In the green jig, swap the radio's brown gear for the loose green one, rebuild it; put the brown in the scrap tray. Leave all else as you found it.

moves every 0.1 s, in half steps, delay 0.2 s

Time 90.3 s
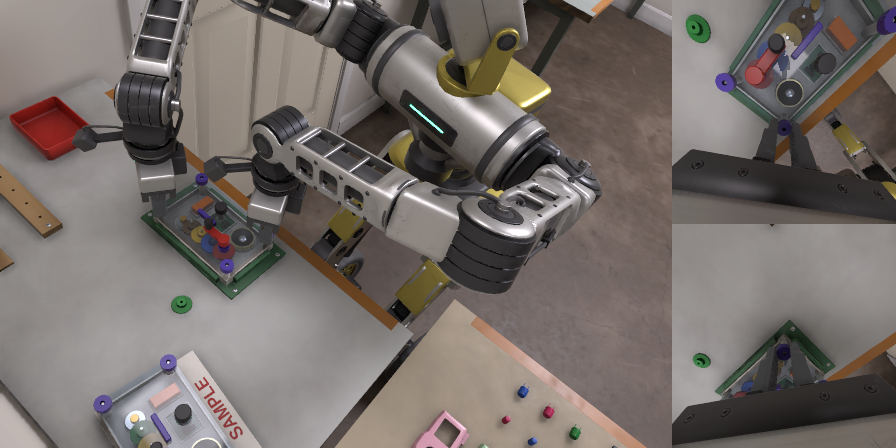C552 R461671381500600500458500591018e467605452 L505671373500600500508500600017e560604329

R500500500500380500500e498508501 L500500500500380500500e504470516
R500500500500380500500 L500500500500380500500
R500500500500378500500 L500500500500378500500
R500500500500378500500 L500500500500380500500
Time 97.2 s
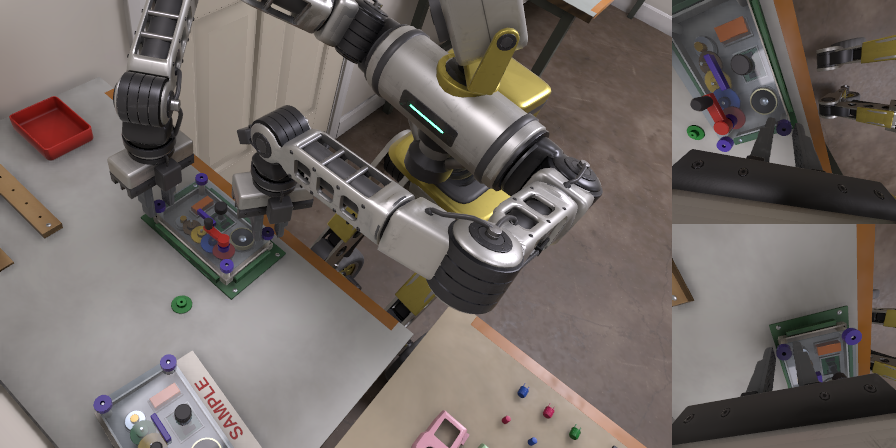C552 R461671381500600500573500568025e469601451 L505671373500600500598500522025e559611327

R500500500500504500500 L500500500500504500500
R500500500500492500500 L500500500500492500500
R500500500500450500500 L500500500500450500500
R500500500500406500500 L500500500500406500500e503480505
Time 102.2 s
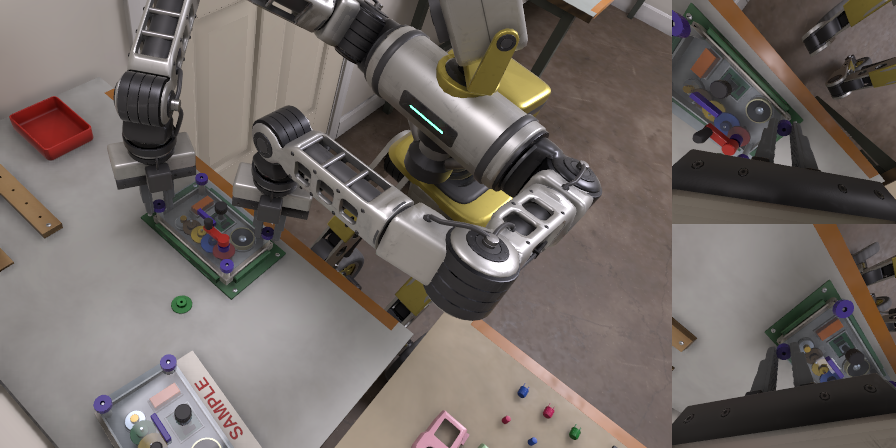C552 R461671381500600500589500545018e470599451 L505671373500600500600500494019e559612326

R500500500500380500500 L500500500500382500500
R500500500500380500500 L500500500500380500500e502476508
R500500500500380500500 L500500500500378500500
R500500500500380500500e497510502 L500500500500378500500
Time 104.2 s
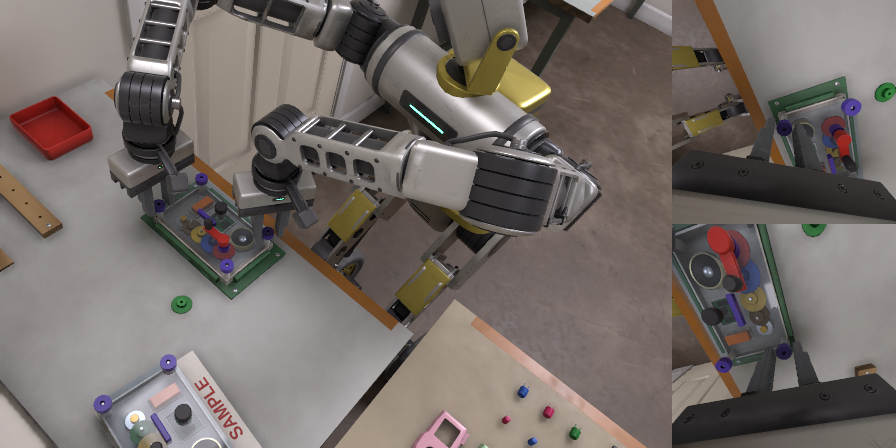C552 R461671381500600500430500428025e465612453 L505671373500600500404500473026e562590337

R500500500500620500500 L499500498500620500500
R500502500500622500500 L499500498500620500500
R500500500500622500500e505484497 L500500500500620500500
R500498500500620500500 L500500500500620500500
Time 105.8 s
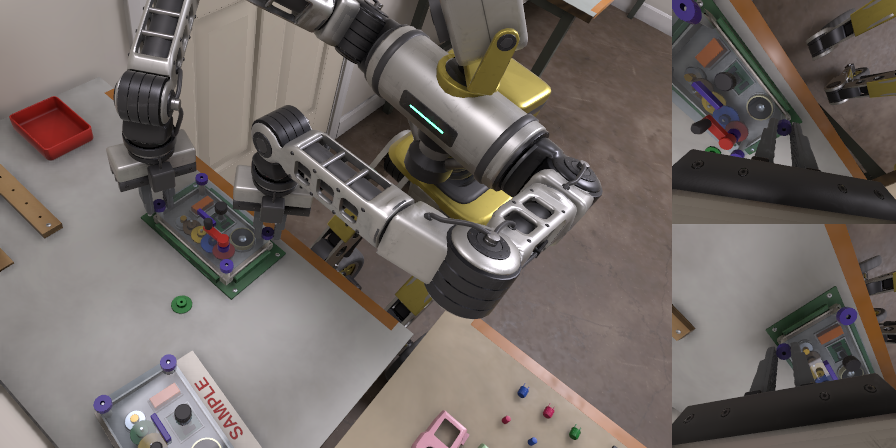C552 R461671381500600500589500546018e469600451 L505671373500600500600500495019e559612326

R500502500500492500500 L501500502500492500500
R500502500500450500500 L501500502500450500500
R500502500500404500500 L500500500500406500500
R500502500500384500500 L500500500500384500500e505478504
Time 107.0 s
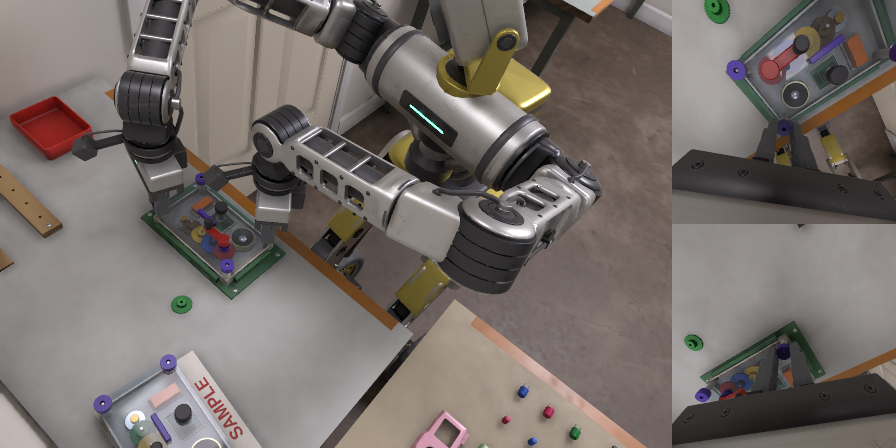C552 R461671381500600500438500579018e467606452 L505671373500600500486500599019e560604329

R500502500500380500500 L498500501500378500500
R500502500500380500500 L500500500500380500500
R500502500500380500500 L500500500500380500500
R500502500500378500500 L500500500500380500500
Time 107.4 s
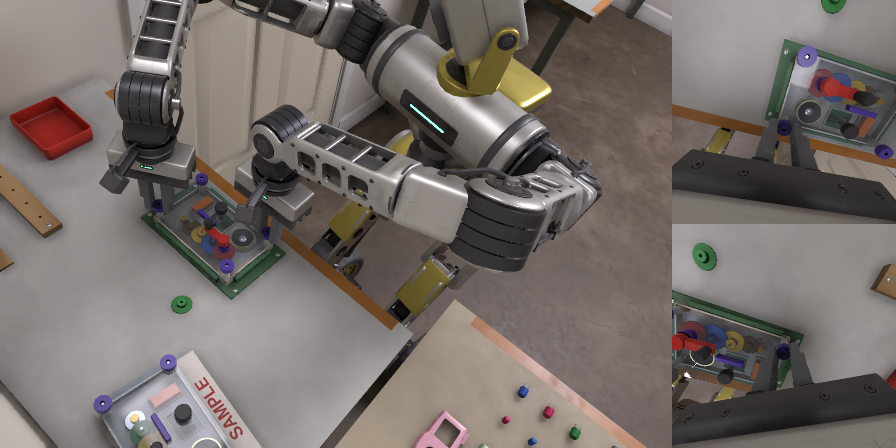C552 R461670381500600500400500501018e466609452 L505671373500600500414500551019e561598332

R500502500500386500510e498508501 L500500500500388500510
R500502500500430500508 L500500500500430500507
R500500500500482500500 L500500500500482500500
R500498500500546500500 L500500500500546500500
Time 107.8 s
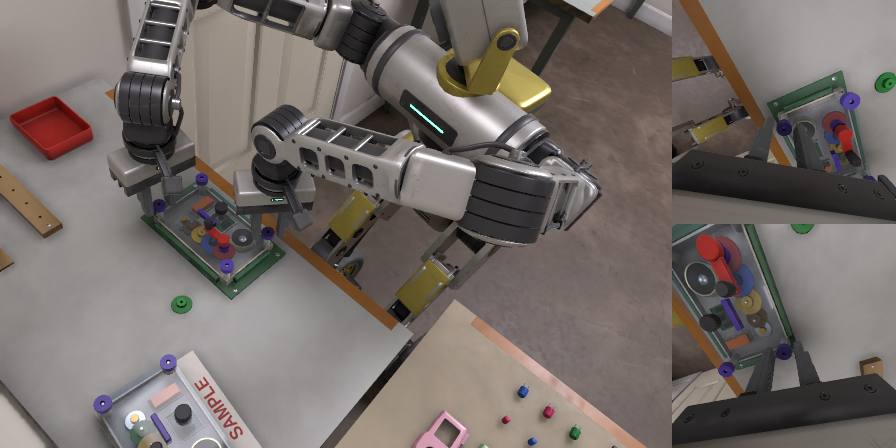C552 R461671381500600500432500427028e465612453 L505671373500600500404500471029e562592335

R500498500500594500500 L500500500500596500500e497520486
R499500498500616500500 L500500500500616500500
R500500500500620500500e505482497 L500500500500620500500
R500500500500622500500 L499500498500620500500
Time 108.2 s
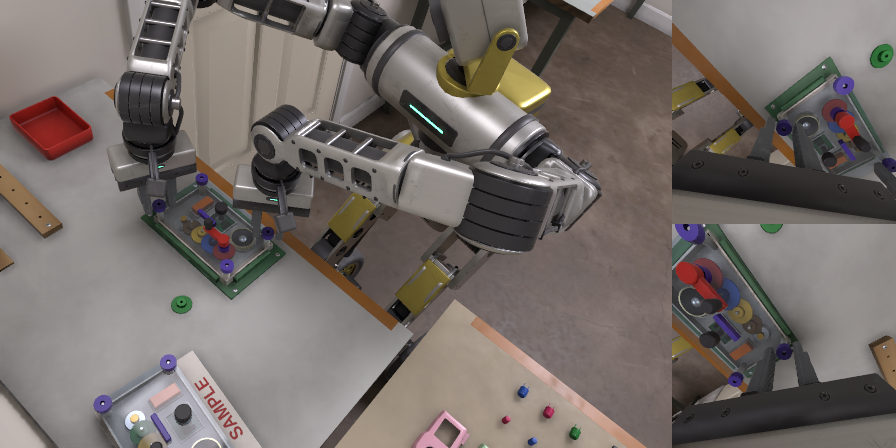C552 R461671381500600500408500461026e465611453 L505671373500600500401500513026e562594334

R500500500500620500500 L499500498500620500500
R500500500500620500500 L500500500500620500500
R500500500500620500500 L500502500500620500500
R500500500501620502500 L501500502500620500500
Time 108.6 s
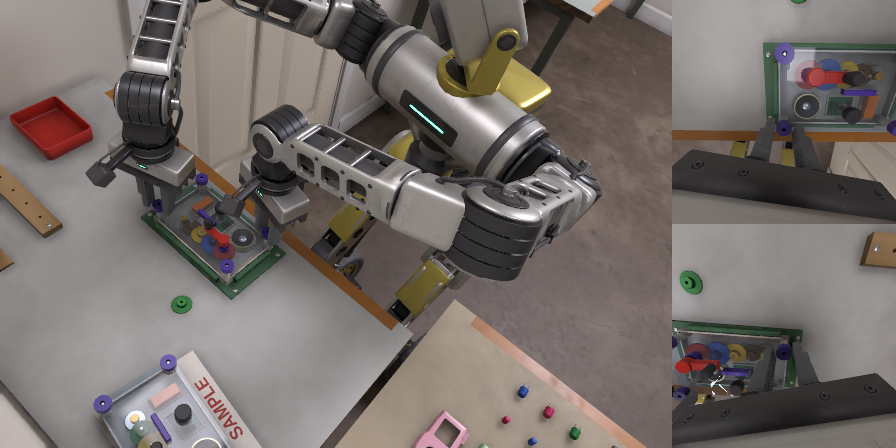C552 R461671381500600500412500548026e466608452 L505671373500600500448500585026e561600331

R500500500501620502500e507480496 L500500500500620500500e498518492
R500500500500620500500 L500500500500620500500
R500498500500620500500 L500500500500620500500
R500500500500620500500 L500500500500620500500
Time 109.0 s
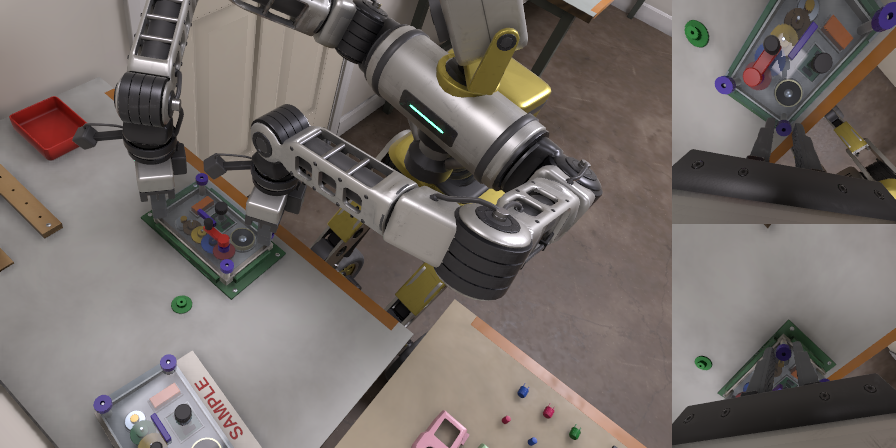C552 R461671381500600500482500598026e467606452 L505671373500600500534500594026e560605328

R500500500500620500500e510480497 L500502500500620500500
R500500500500620500500 L500500500500620500500
R500500500500612500475 L500500500500612500474
R500500500500572500500 L500500500502572499500
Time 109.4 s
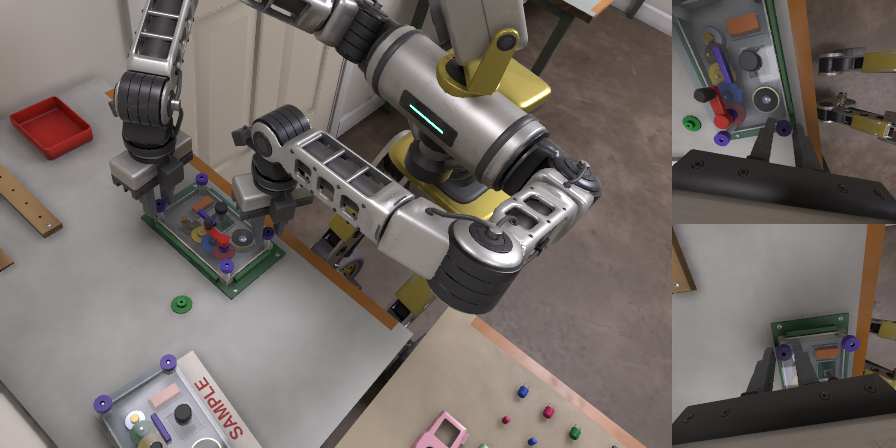C552 R461671381500600500565500576026e468602451 L505671373500600500595500533026e559610327

hold
R500500500500504500500 L500500500500504500500
hold
hold
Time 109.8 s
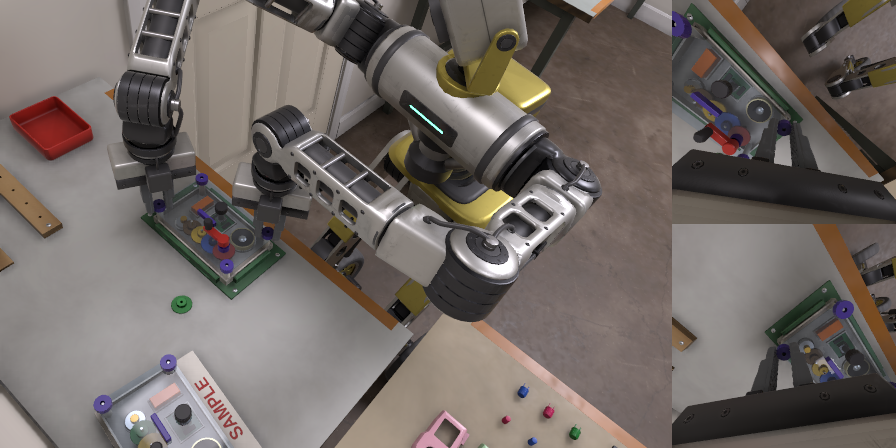C552 R461671381500600500591500541018e469600451 L505671373500600500600500490018e559613326

R500500500500450500500 L500500500500450500500e500484504
R500500500500400500500 L500500500500400500500
R500500500500382500500 L500500500500382500500
R500500500500380500500 L500500500500380500500
R500500500500380500500 L500500500500380500500
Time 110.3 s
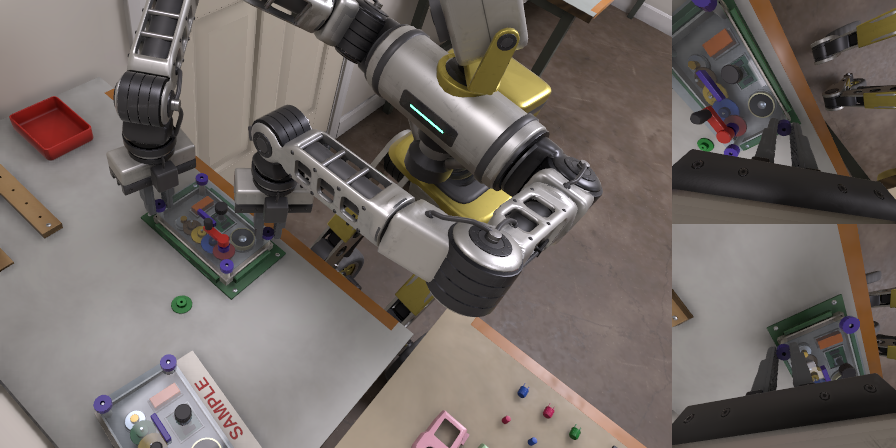C552 R461671381500600500571500571018e468601451 L505671373500600500597500526018e560610326

R500500500500380500500e497510502 L500500500500380500500
R500500500500380500500 L500500500500380500500e501474511
R500500500500380500500 L500500500500378500500
R500500500500380500500 L500500500500378500500
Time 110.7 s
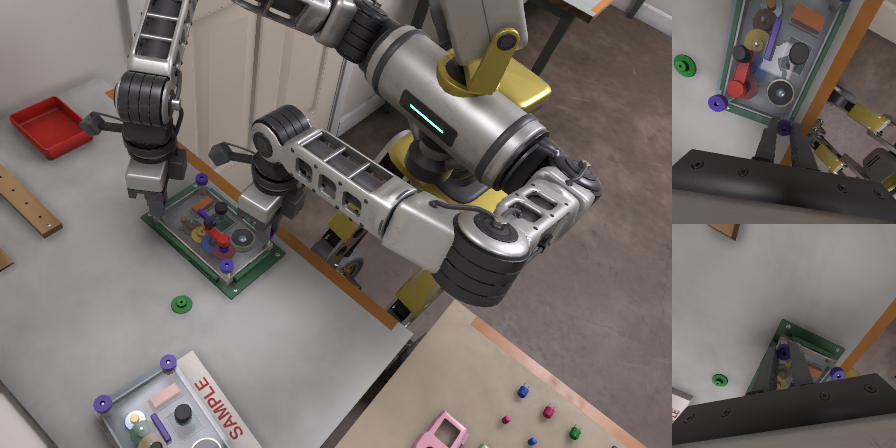C552 R461671381500600500490500599018e467605452 L505670373500600500541500591018e560607327

R500500500500380500500 L500500500500380500500
R500500500500380500500 L500500500500380500500
R500500500500380500500 L500500500500380500500e503470517
R500500500500378500500 L500500500500380500500
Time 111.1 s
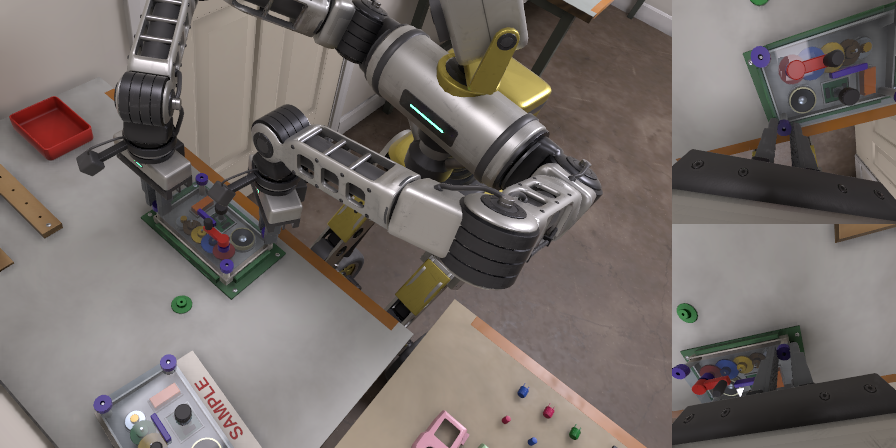C552 R461671381500600500416500554018e466608452 L505670373500600500454500589018e561601330

R500500500500378500500e498506501 L500500500500380500500
R500500500500380500500 L500500500500380500500
R500500500500388500510 L500500500500388500510
R500500500500430500508 L500500500500430500508
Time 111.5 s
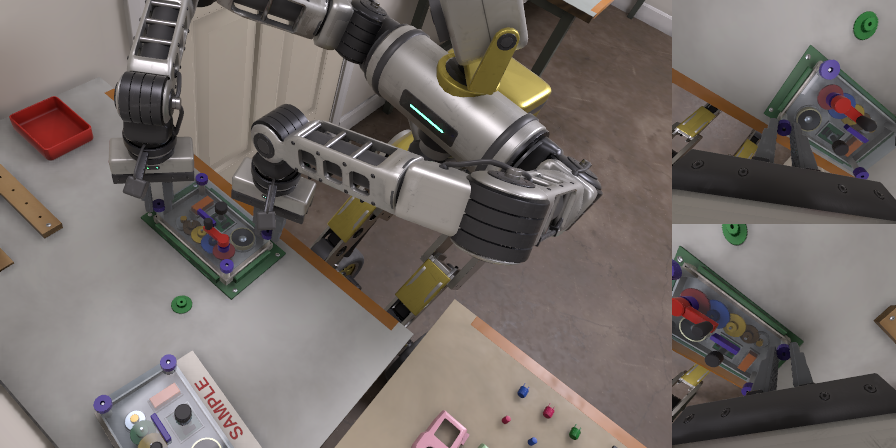C552 R461671381500600500405500468018e465611453 L505670373500600500402500520018e561595333

R500500500500474500500 L500500500500474500500
hold
R500500500500508500500 L500500500500508500500
R500500500500550500500 L500500500500550500500
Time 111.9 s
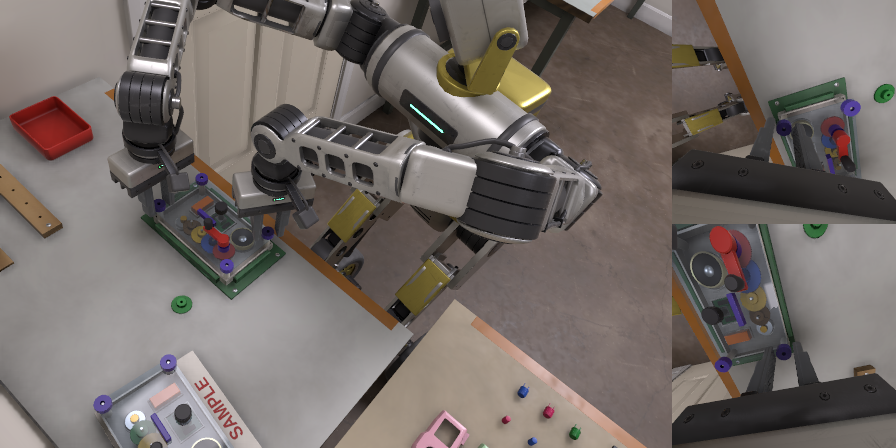C552 R461671381500600500435500424026e465612453 L505670373500600500406500467026e562591336

R500500500500594500500 L500500500500594500500
R500500500500616500500e505484497 L500500500500616500500
R500500500500620500500 L500500500500620500500
R500498500500622500500 L500500500500620500500e497524486
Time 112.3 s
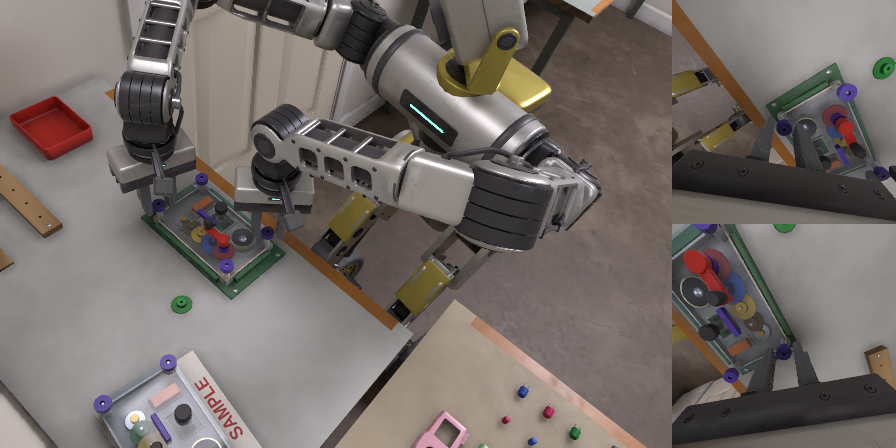C552 R461671381500600500413500451026e465612453 L505670373500600500400500501026e561594334

R500500500500622500500 L500500500500620500500
R500500500500620500500 L500500500500620500500
R500500500500620500500 L500502500500620500500
R500500500500620500500e507482496 L500502500500620500500
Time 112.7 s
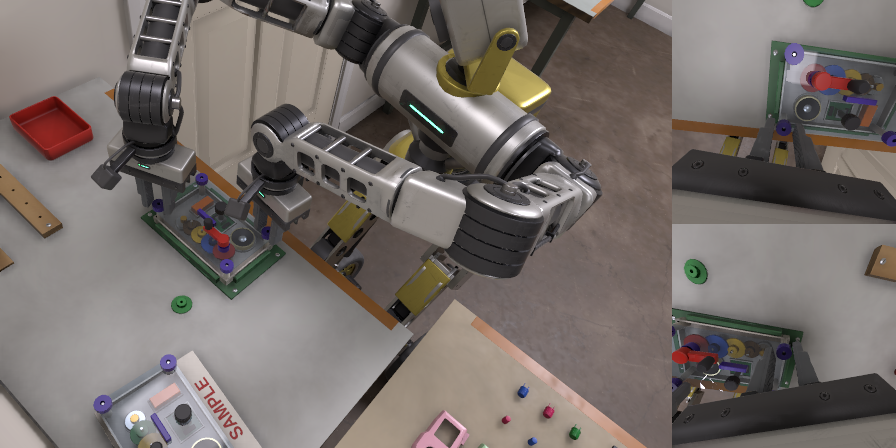C552 R461670381500600500408500538026e466608452 L505670373500600500438500579026e561600330

R500500500500620500500 L500500500500620500500
R500500500500620500500 L500500500500620500500
R500500500500620500500 L500500500500620500500e499516494
R500500500500620500500 L500500500500622500500
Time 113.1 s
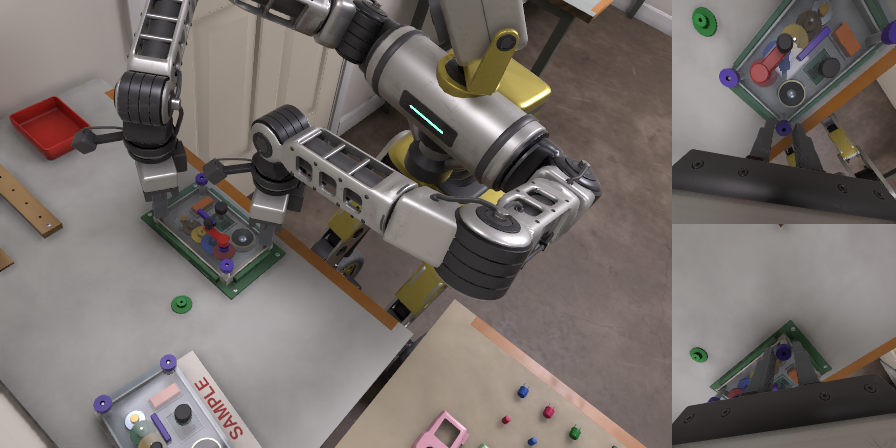C552 R461671381500600500472500596026e467605452 L505671373500600500523500597026e560606328

R500500500500620500500e509480495 L500500500500622500500
R500500500500620500500 L500500500500620500500
R500498500500612500474 L500500500500612500474
R500500500500570500500 L500500500500570500500
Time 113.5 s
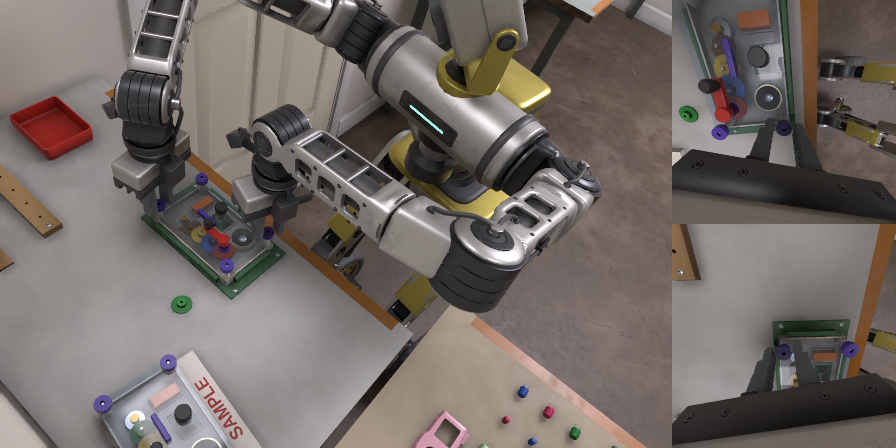C552 R461671381500600500557500582026e468602451 L505671373500600500591500542026e560610327

R500500500500526500500 L500500500500526500500
hold
R500500500500492500500 L500500500500492500500
R500500500500450500500 L500500500500450500500
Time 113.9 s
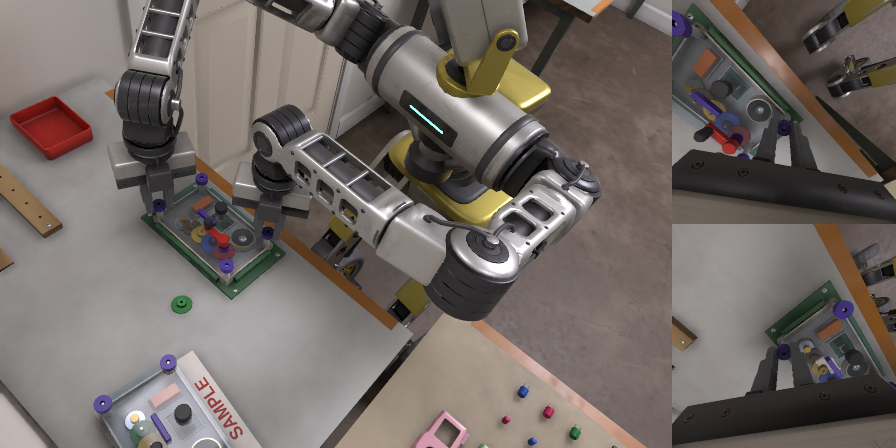C552 R461671381500600500591500541018e469600451 L505670373500600500599500490017e559613326

R500500500500406500500 L500500500500404500500e501480506
R500500500500384500500 L500500500500384500500
R500500500500380500500e494514501 L500500500500380500500
R500500500500380500500 L500500500500380500500
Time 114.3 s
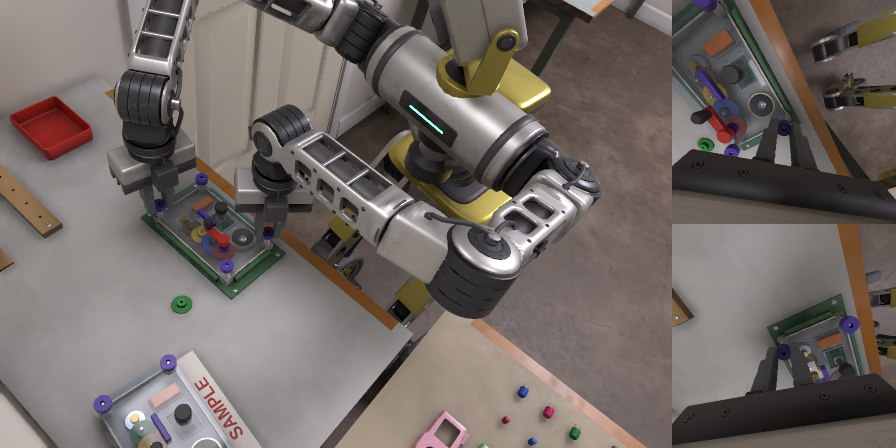C552 R461671381500600500571500570018e468602451 L505670373500600500597500526017e560611326

R500500500500380500500 L500500500500380500500
R500500500500380500500 L500500500500380500500
R500500500500380500500 L500500500500380500500
R500500500500380500500e496510500 L500500500500380500500e504472511
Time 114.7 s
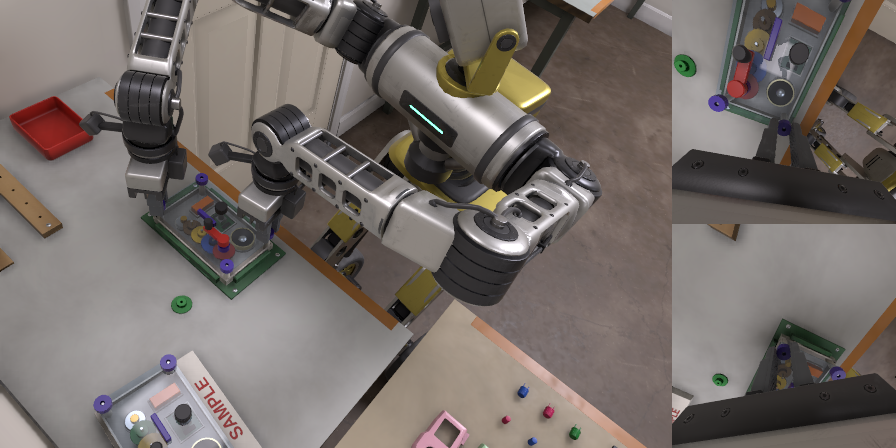C552 R461670381500600500490500599018e467605452 L505670373500600500541500591017e560607328

R500500500500380500500 L500500500500378500500
R500500500500378500500 L500500500500378500500
R500500500500380500500 L500500500500380500500
R500500500500380500500e497508504 L500500500500380500500
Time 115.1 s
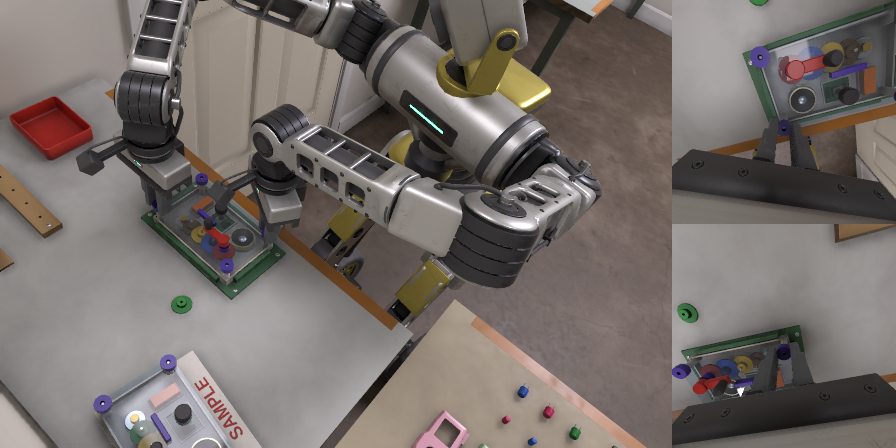C552 R461670381500600500416500554018e466608452 L505670373500600500454500589017e561601330

R500500500500380500500 L500500500500380500500
R500500500500380500500 L500500500500380500500
R500500500500388500500 L500500500500388500500
R500496500500428500500 L500496500500430500500
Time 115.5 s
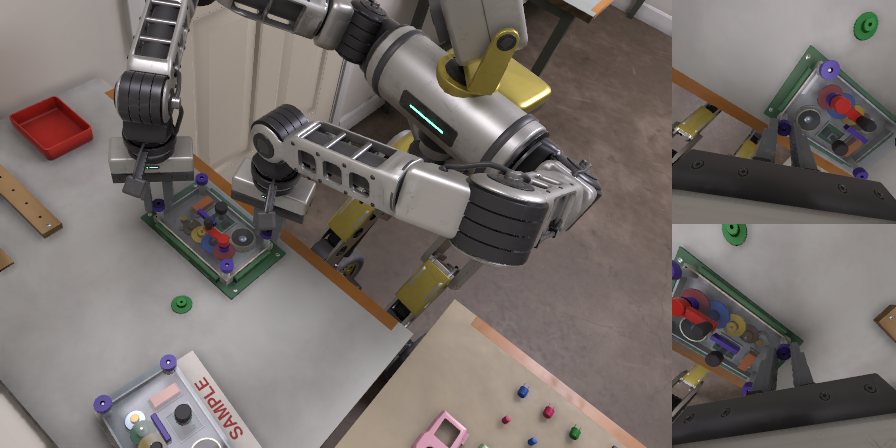C552 R461670381500600500405500468018e465611453 L505670373500600500402500520017e561596333

R500492500 L500492500
R496492497500496500500 L503492498500496500500
R494494497 L506494494
R494498497
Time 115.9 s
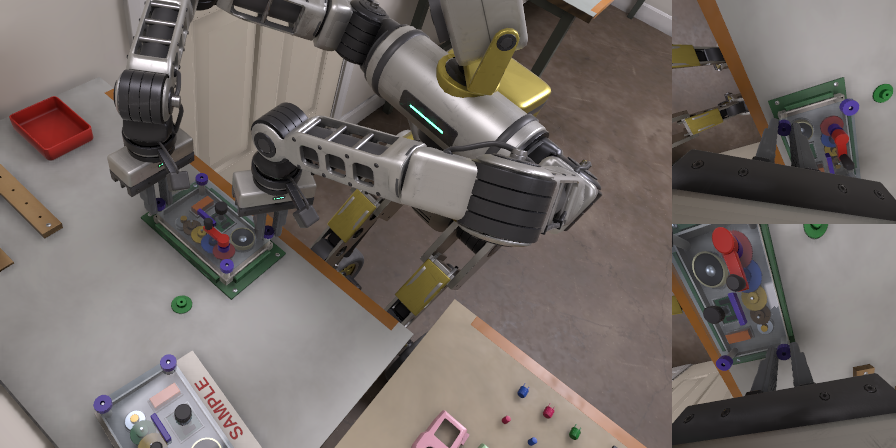C552 R461670381500600500435500424018e465612453 L505670373500600500406500467017e562592335

hold
R500500500
hold
R500498500500504500500 L502500499500504500500
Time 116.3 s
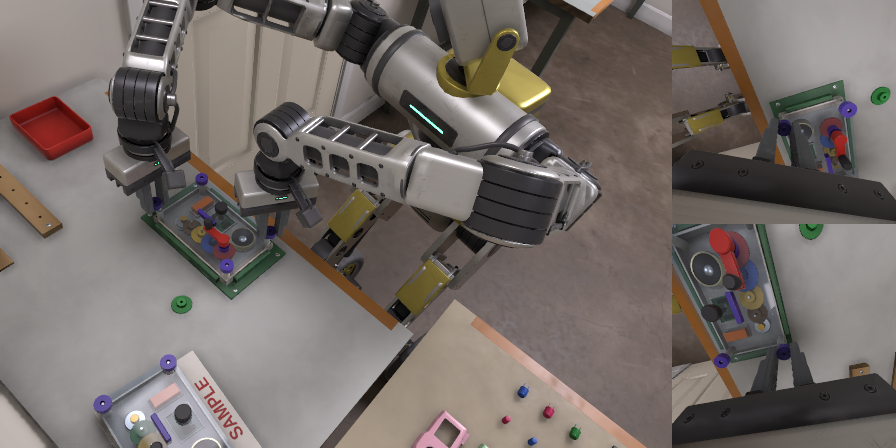C552 R460669380500600500435500424018e465612452 L505669372500600500406500467017e563591335

R497492499500518500500 L502492499500518500500
R494486497500538500500e504484495 L506486494500538500500
R481488490500562500500 L518486483500562500500
R463494484500584500500 L531494473500582500500
R457502480500594500500 L537502468500594500500e535514460
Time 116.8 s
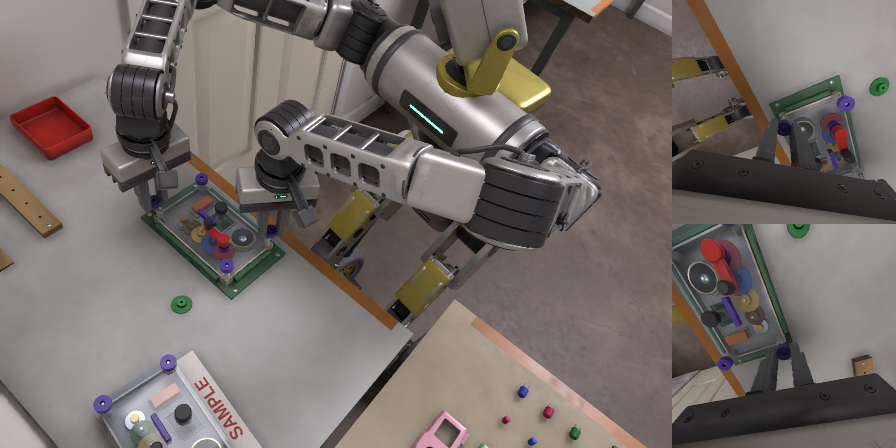C552 R459667380500600500425500434018e465611452 L506667372500600500402500480017e564592334

R460510481501598502500 L535510469500598500500
R469520485501598502500 L528520475500598500500
R478530489500598500500 L520530482499598498500
R487542493498596501500e501506493 L510540490499598498500
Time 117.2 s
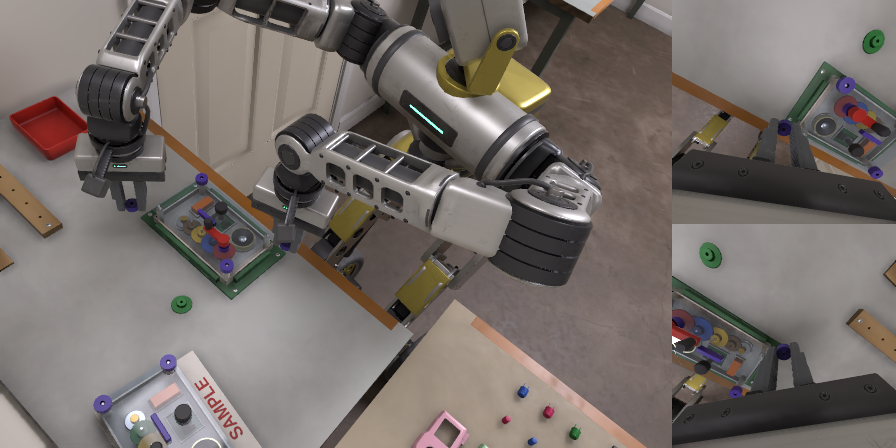C552 R451667376500600500400500495018e466610447 L513667366500600500411500545017e570595325

R495546498498592501500 L504546495500592500500
R500540500500574500500 L502542499500574500500
R498532501500552500500 L500532500500554500500
R500522500500530500500 L500522500500530500500
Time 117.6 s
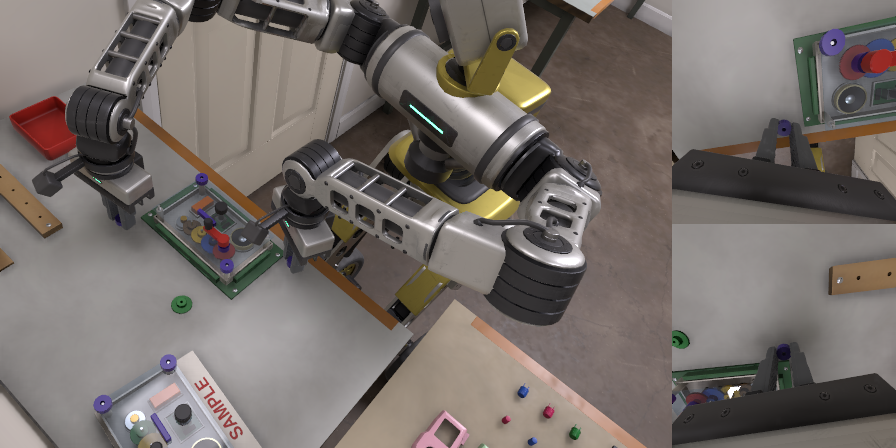C552 R448676375500600500421500561018e466612444 L516676363500600500462500593017e571603320

R500516500500512500500 L501516502501512502500
R500510500 L500510500
L500504500500500500500
hold
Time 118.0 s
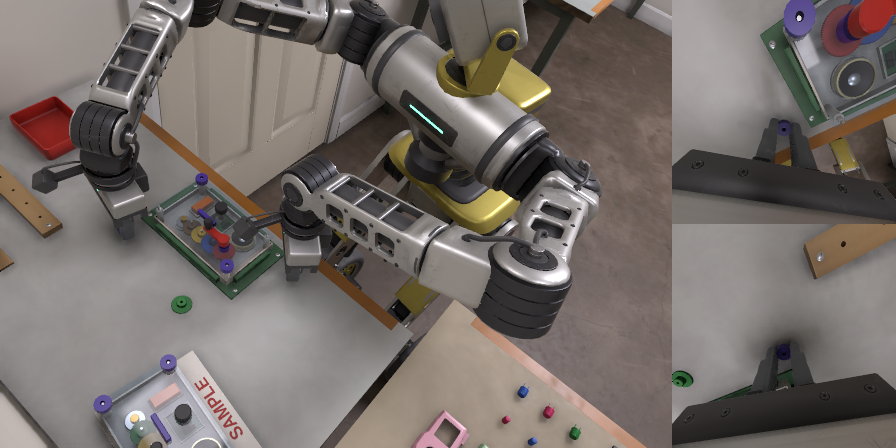C552 R448681375500600500440500580018e466614444 L516681363500600500488500599017e570608319

hold
R500500500500500500511 L500500500500500500512
hold
hold
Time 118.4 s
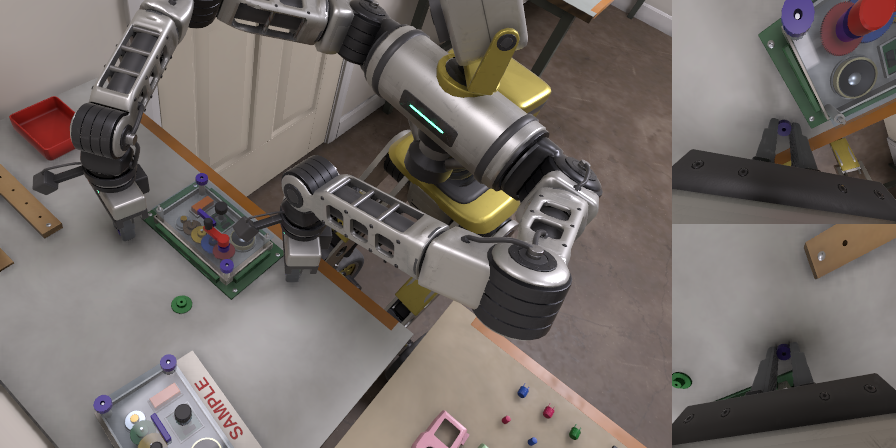C552 R448681375500600500440500580018e466614444 L516681363500600500488500599017e570608319

L500500500
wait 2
R500482500500516500500 L500486500500514500500
R500460500500536500500 L500468500500532500500
R504436503500558500500 L499446498500552500500
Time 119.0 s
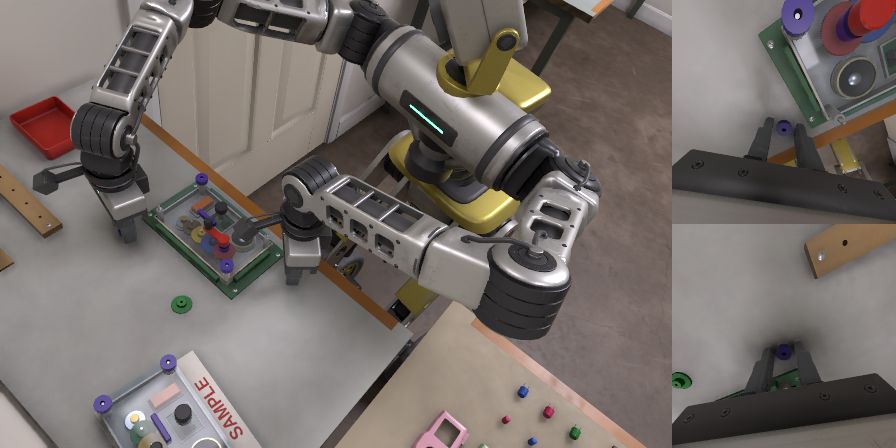C552 R448681375500600500440500580029e466614444 L516681363500600500488500599029e570608319

R512426509502576499500 L495434498500570500500
R534442529500586500500e508454535 L479440496500580500500e498486508
R554468548500590500500e506456556 L462456489499586498500e483496514
R567486559500590500500 L441476485499588498500e467512519
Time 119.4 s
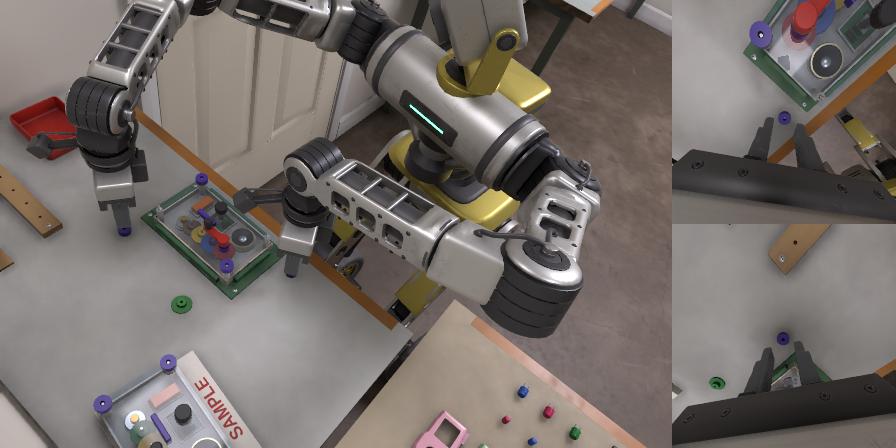C552 R449669376500600500476500597029e467608445 L515671363500600500525500597029e572605319

R574496562502588499500 L425492480500588500500e455524523
R574502562501584497500 L421500478500584500500e454524528
R570502559499576498500 L427502481500576500500
R553500546500560500500 L444502486500558500500
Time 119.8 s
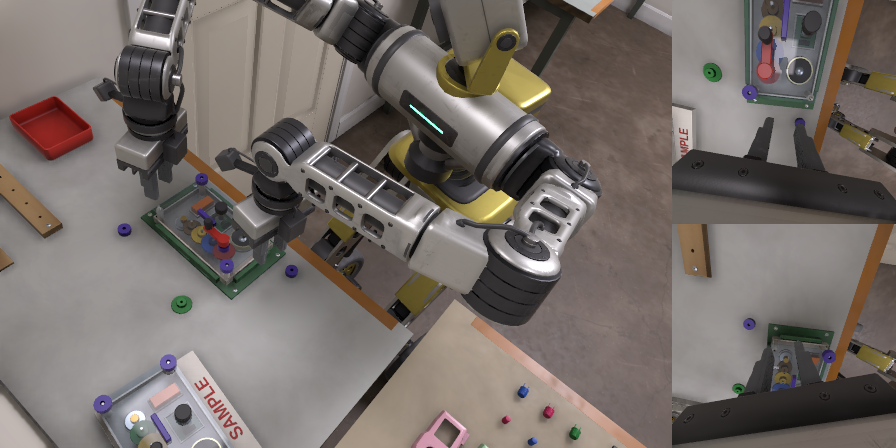C552 R463665387499600500540500591029e469600458 L504665360500600500578500563029e565607323

R535500531502542499500 L462500489499540503500
R519502514502522499500 L481500495499520503500
hold
L500500500500502500500
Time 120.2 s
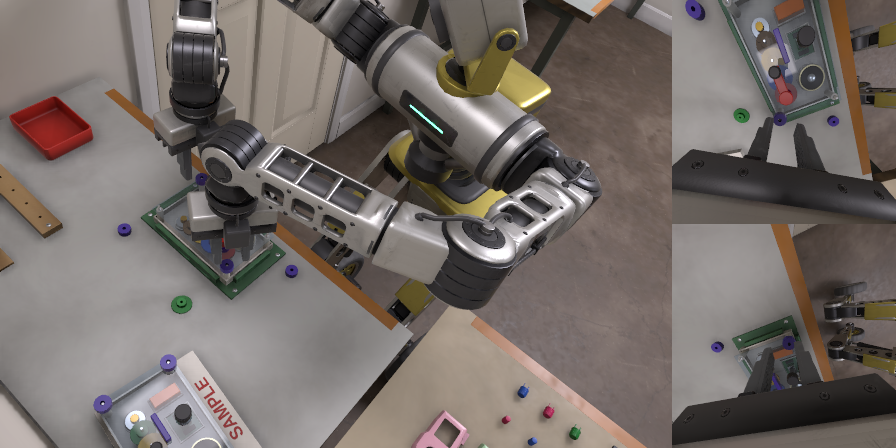C552 R474665397500600500577500564029e470597468 L491665356500600500597500523029e558611328

hold
hold
hold
hold
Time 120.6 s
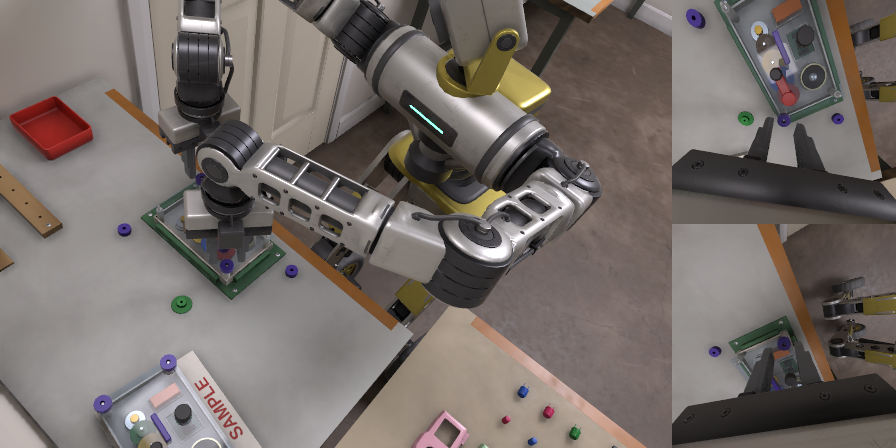C552 R475665398500600500578500562029e470597468 L491665356500600500598500520029e557611329

R500514500500506500500 L499514498
R500528500500510500500 L499528498500502500500
R500532500 L500532500
R500524500 L500526500
R500514500 L500514500
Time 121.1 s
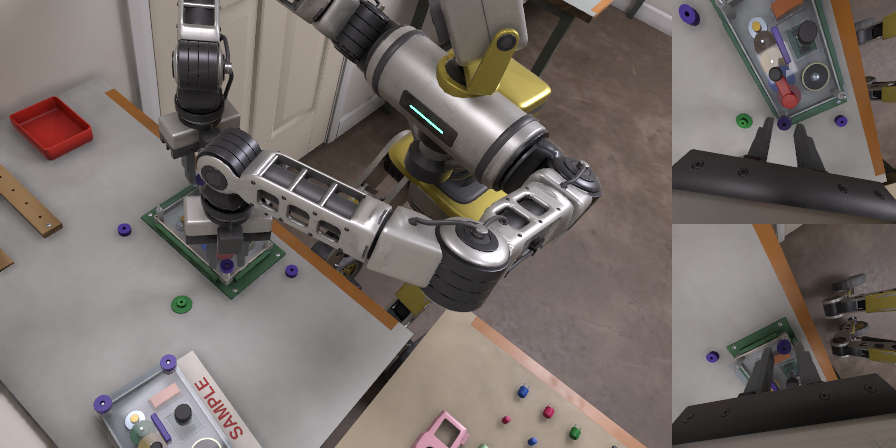C552 R475669398500600500581500559029e470598468 L490669356500600500598500519029e557612328

hold
hold
R500500500500500500471 L500500500500500500471
hold
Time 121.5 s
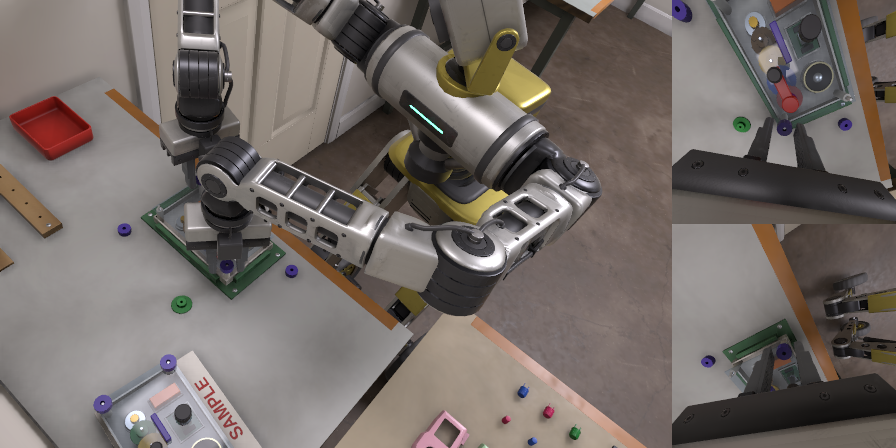C552 R475671398500600500581500559029e469599467 L490671356500600500598500519029e557614328

hold
L500500500
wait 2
R500500500500452500500 L500500500500450500500
R500500500499402498500 L500500500500402500500
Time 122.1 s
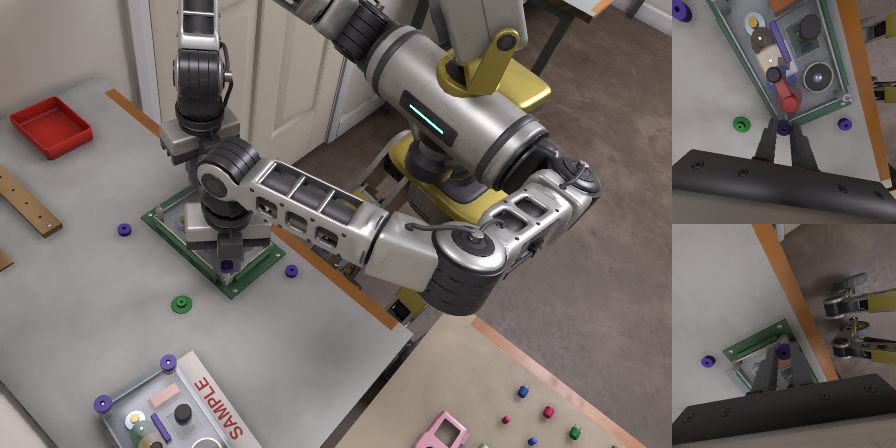C552 R475671398500600500581500559018e469599467 L491671356500600500598500519018e557614328

R500500500499380498500e494514506 L500500500500382500500
R500500500500380500500 L500500500500380500500
R500500500500380500500 L500500500500378500500
R500500500500380500500 L500500500500378500500
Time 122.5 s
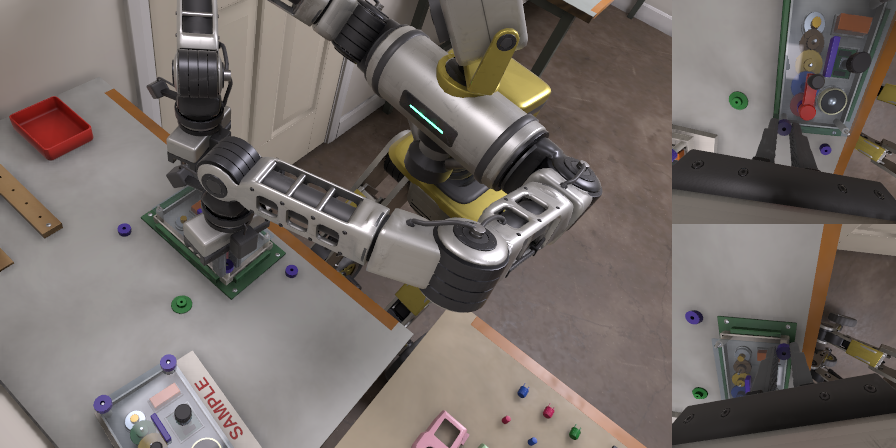C552 R475671398500600500526500597018e468601468 L491671356500600500564500577017e557613328

R499500498500378500500e496512500 L500500500500380500500e499480507
R499500498500378500500 L500500500500380500500
R499500498500380500500 L500500500500380500500
R499500498500380500500 L500500500500380500500
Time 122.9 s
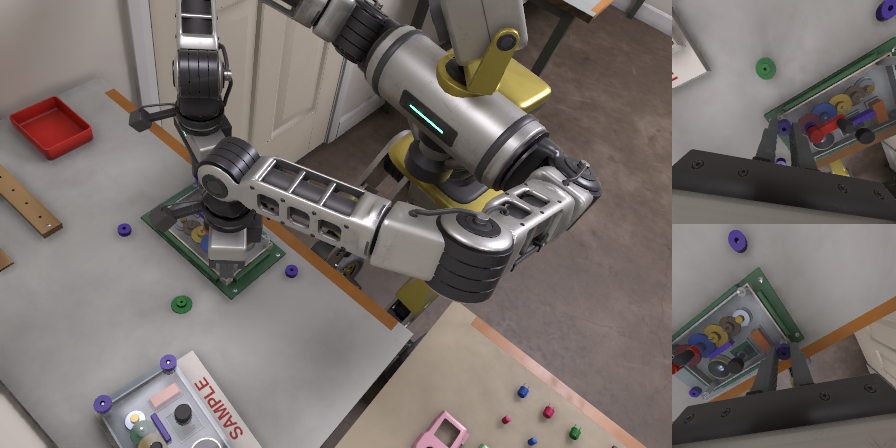C552 R475671398500600500440500580018e467605468 L491671356500600500480500598017e557610329

R499500498500380500500e497508502 L500500500500380500500
R499500498500380500500 L500500500500380500500
R499500498500380500500 L500500500500380500500
R499500498499380498500e497510504 L500500500500380500500
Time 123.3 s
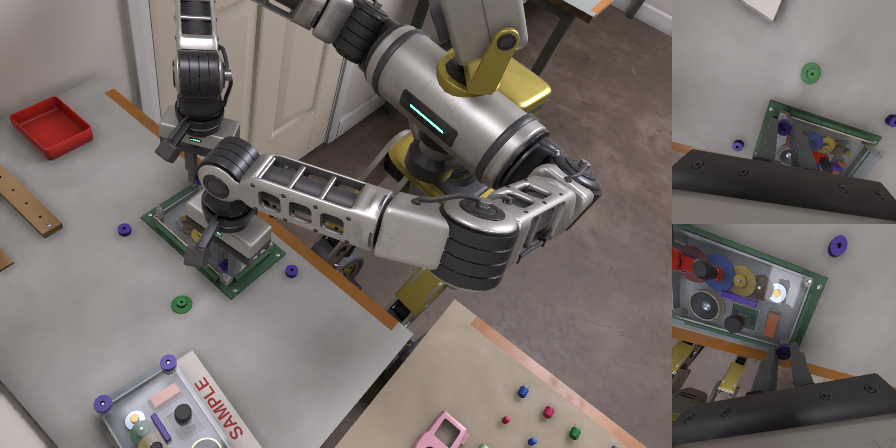C552 R475671398500600501400500504018e466608468 L491671356500600500411500546017e558606331

R499500498499380498500 L499500498500380500500
R500500500500388500510 L499500498500386500510e498476517
R500500500500430500508 L500500500500428500508
R500500500500474500500 L500500500500474500500
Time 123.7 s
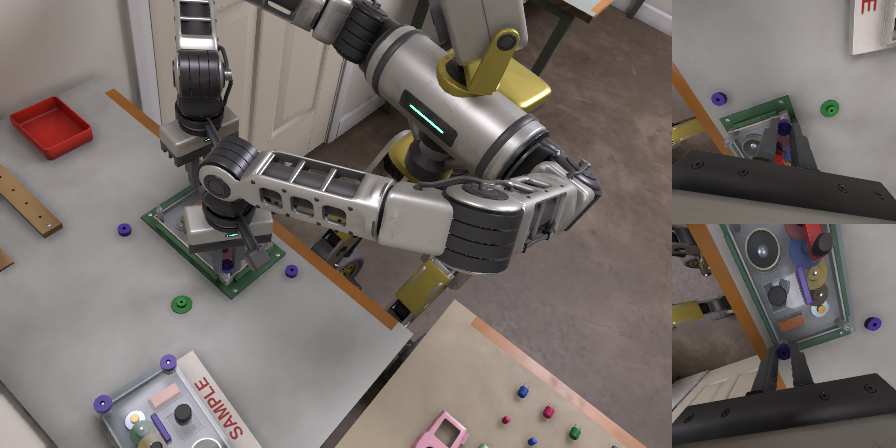C552 R475671398500600500434500425021e465610469 L491671356500600500408500460019e558602333

hold
R500500500500508500500 L500500500500508500500
R500500500499550498500 L500500500500550500500
R500500500500594500500e503490501 L500500500500596500500
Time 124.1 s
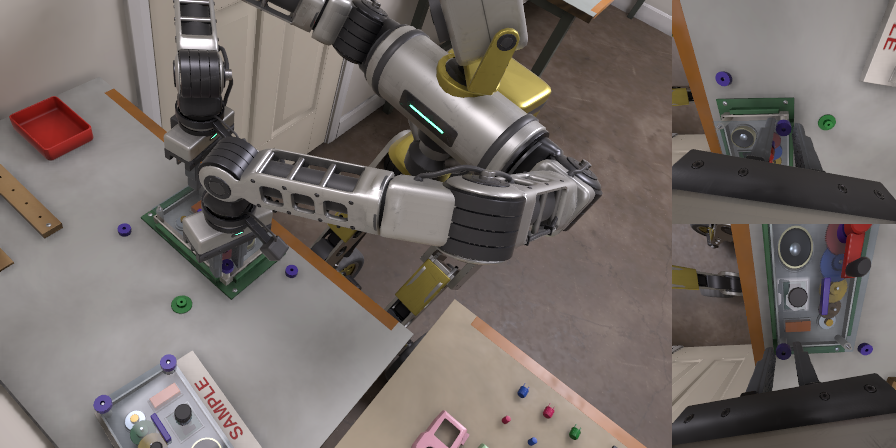C552 R475671398499600500450500413026e465611469 L491671356500600500419500441025e558600334

R500500500500616500500 L500500500500616500500
R502500499500620500500 L500500500500620500500
R500500500500620500500e503486498 L500500500500620500500
R500500500500620500500 L500500500500620500500
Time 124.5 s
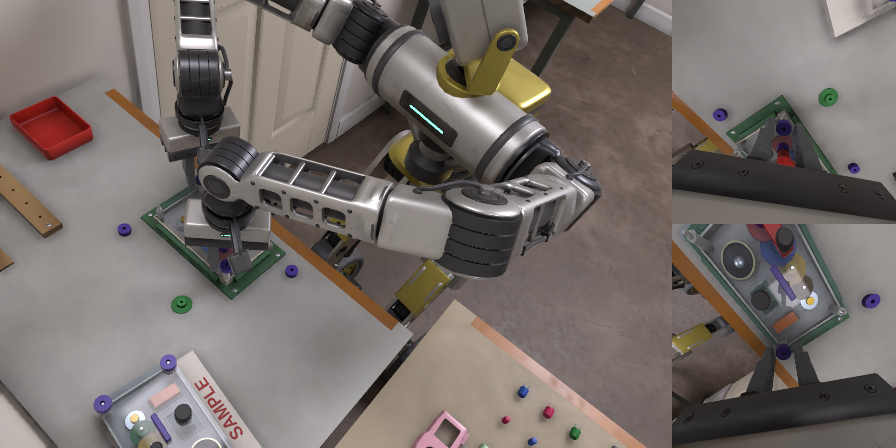C552 R475671398500600500407500464026e466609469 L491671356500600500400500506025e558603332

R500500500500620500500 L500500500500620500500
R500502500500620500500e505484497 L500500500500620500500
R500500500500620500500 L500500500500620500500
R500498500500620500500 L500500500500620500500
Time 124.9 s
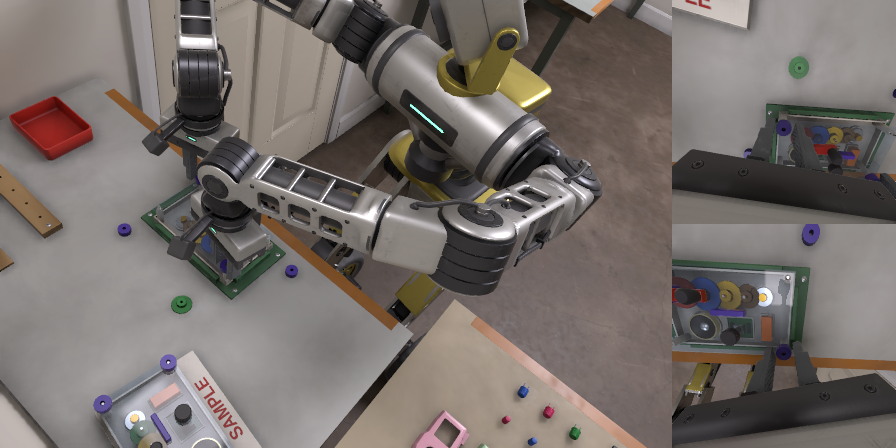C552 R475671398500600500413500550026e466607469 L491671356500600500442500582025e557607330

R500500500500622500500 L500500500500620500500
R500500500500622500500e507482496 L500500500500620500500
R500500500500620500500 L500500500500620500500
R500498500500620500500 L500500500500620500500
